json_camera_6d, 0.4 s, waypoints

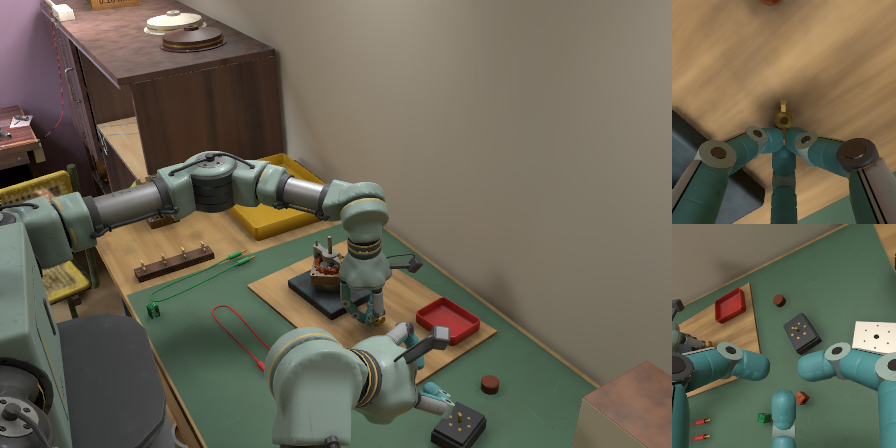R 104 194 801, 54 21 82, -3 97 -23, 24, tips 0 -20 133, 17 10 132, -17 10 132. L 59 175 1223, 6 86 51, 49 43 -76, 0, tips 0 8 146, 6 -4 147, -4 -2 145. Base. Camera 804, -4 -86 -51
{"right": {"position": [0.104, 0.194, 0.801], "rotation": [0.844, -0.099, -0.527, -0.031, 0.972, -0.232], "gripper": 0.024, "thumb": [0.000, -0.020, 0.133], "index": [0.017, 0.010, 0.132], "middle": [-0.017, 0.010, 0.132]}, "left": {"position": [0.059, 0.175, 1.223], "rotation": [0.870, -0.294, 0.395, 0.490, 0.426, -0.761], "gripper": 0.000, "thumb": [0.000, 0.008, 0.146], "index": [0.006, -0.004, 0.147], "middle": [-0.004, -0.002, 0.145]}, "base": [0.000, 0.000, 0.000]}

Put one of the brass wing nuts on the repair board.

{"right": {"position": [0.104, 0.194, 0.801], "rotation": [0.843, -0.100, -0.528, -0.030, 0.972, -0.231], "gripper": 0.024, "thumb": [0.000, -0.019, 0.133], "index": [0.017, 0.010, 0.132], "middle": [-0.017, 0.010, 0.132]}, "left": {"position": [0.059, 0.181, 1.227], "rotation": [0.870, -0.301, 0.391, 0.489, 0.428, -0.760], "gripper": 0.000, "thumb": [0.001, -0.003, 0.140], "index": [-0.006, 0.010, 0.137], "middle": [0.000, 0.000, 0.143]}, "base": [0.000, 0.000, 0.000]}
